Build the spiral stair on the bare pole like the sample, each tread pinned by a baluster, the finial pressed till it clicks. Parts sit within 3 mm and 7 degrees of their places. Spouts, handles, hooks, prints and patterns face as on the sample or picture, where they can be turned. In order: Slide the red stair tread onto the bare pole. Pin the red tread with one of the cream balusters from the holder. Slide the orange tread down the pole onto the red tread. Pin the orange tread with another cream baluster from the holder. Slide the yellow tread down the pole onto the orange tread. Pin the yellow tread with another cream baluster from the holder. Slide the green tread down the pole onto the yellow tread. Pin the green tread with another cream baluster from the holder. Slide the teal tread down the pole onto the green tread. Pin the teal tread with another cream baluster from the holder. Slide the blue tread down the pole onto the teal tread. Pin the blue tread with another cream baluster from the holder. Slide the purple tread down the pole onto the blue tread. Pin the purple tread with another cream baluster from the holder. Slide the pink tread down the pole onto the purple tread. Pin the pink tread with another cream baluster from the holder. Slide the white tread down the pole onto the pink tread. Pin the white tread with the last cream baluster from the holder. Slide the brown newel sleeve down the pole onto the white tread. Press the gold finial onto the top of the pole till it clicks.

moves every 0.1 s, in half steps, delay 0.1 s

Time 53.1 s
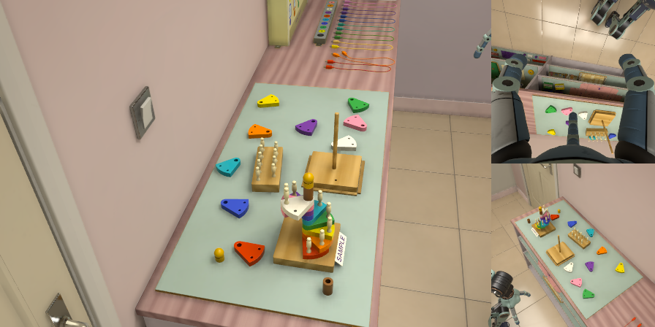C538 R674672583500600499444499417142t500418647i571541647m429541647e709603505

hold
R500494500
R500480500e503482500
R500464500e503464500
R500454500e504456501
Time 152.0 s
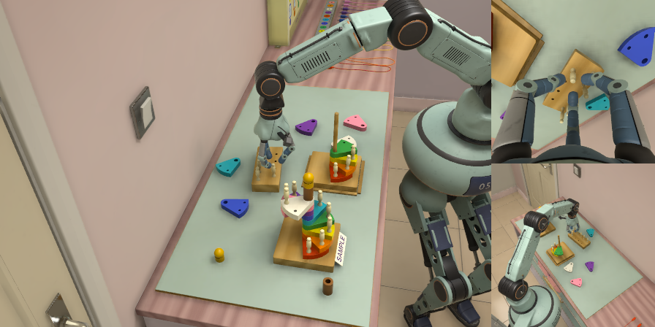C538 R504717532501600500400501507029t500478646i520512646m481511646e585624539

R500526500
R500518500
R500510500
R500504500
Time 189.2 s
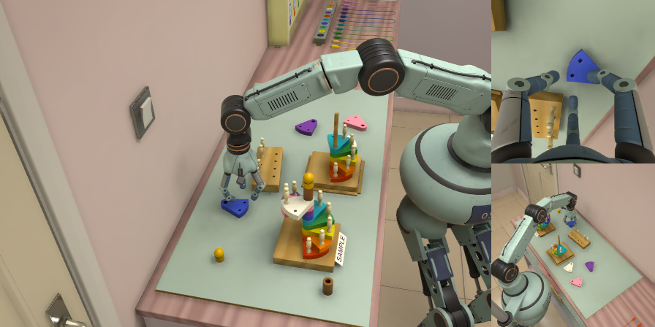C538 R483727510501600500411501546050t500467647i528517647m472516647e565639514

Ri513508502
Ri513508501
Ri514508500
Ri512507499
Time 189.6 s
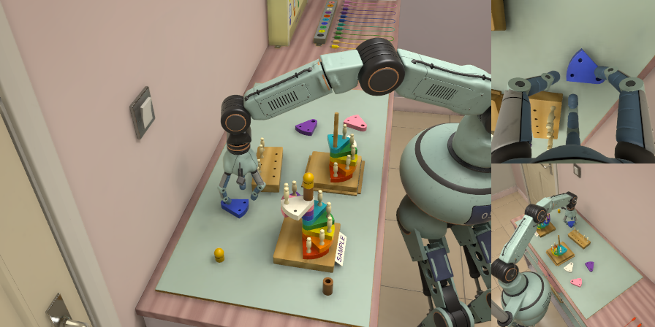C538 R483727511501600499411501546056t500468646i541524648m475514647e565639514

Ri512506498
Ri508504499
hold
hold
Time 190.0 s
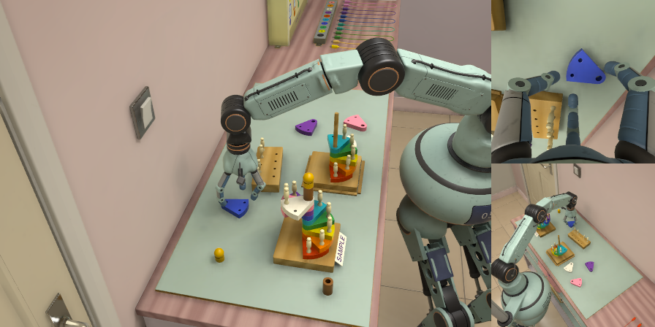C538 R483727511501600499411501546066t500468647i554531647m476514647e565639514

hold
R500508500
R500518500
R500528500
R500530500
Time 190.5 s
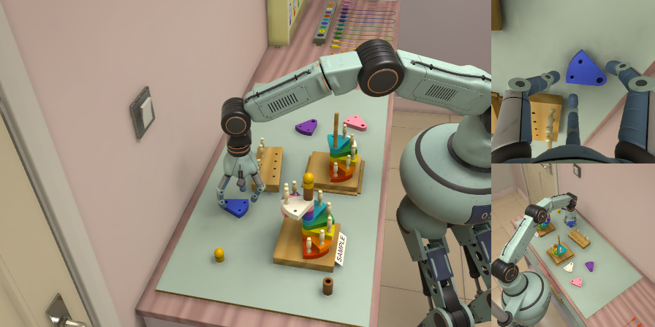C538 R483728511500600499411501546066t500468647i554531647m476514647e565640514

R500526500
R500520500
R500512500
R500508500
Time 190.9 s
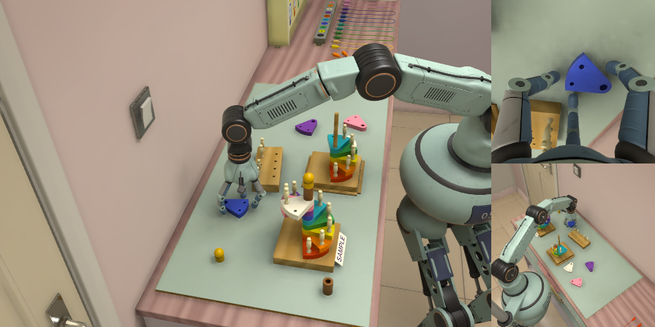C538 R483734511501600499411501546066t500468647i554531647m476514647e564642514

hold
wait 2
Rt500505500i497498500m505497500
hold
Rt500505500i497498499m505497499
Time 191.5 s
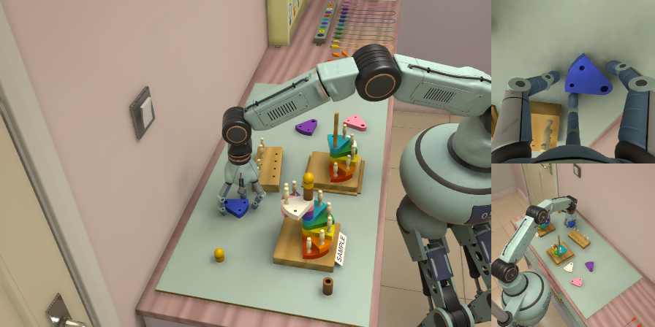C538 R483735511501600499411501546064t500469647i554531647m476514647e564643514

Rt500505500i496498499m505497499
Rt500505500i496498500m505497500
Rt500505500i495497500
Rt500505500i495497500m504498500
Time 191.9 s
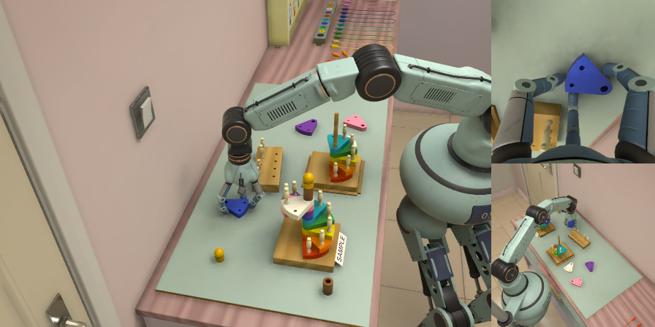C538 R483735511501600499411501546051t500476647i549528646m483510647e564643514

Rt500502500i499500500m501500500
Rt500509496i487493499m512493493
Rt500518491i473485496m523486485
Rt500524486i463478490m531482476
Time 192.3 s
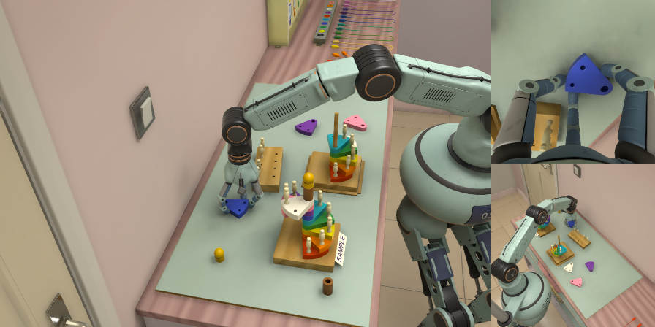C538 R483735511501600499411501546046t500479647i547528646m485509647e564643514

Rm530483478
Ri465478490m529484478
hold
Rt500522488m529485479
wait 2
R502482501
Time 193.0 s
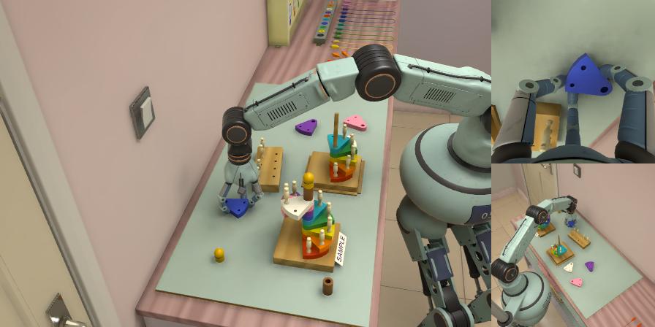C538 R483735511501600499411501546043t500481645i546527646m486508646e564643514

R505462504500496500500
R515436510500480500500
R526416516500462500500
R536398525500440500500
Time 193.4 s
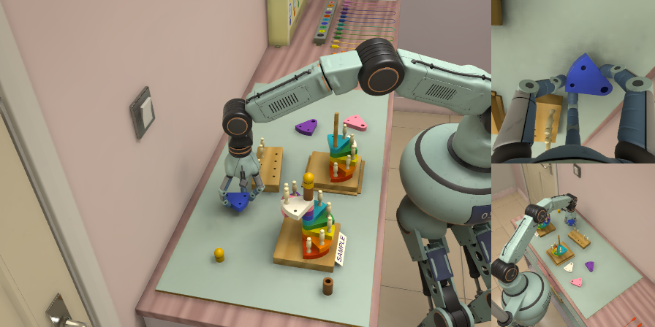C538 R484727512501600499409501541043t500481645i546527646m486508646e566637514

R548392533500422500500
R557396538500412500500
R563402543500410500500
R572410548498408499500
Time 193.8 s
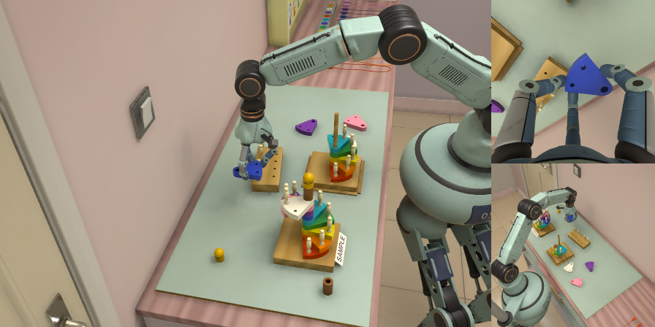C538 R494705518499600499401499487043t500481645i546527646m486508646e578619517

R581416552500406497500
R587426558501406498500
R590436560500408497500
R595446564500408497500i466477490m529486479
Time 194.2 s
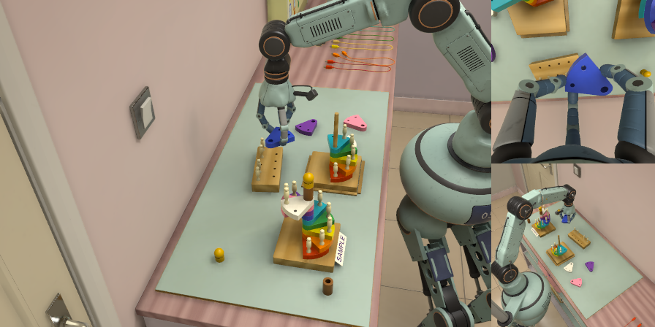C538 R511687529500600498432499427043t500481645i546527646m486508646e594603521

R597456565500408497500
R592470561500414497500
R582486555500422497500
R559500542501440498500
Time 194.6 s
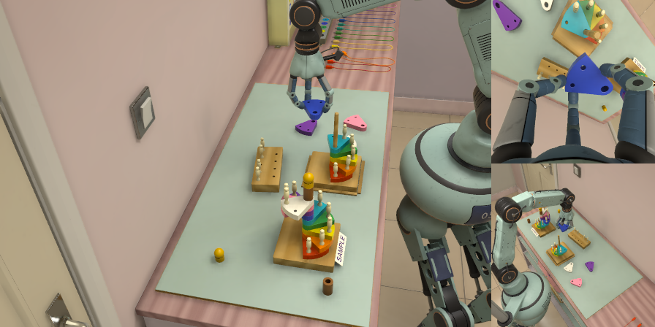C538 R531677543502600497493498400043t500481645i547526646m486508646e611593524

R536510525501464498500i464479490m529486480
R517510511501482498500
R505504504
R500500500501500498500
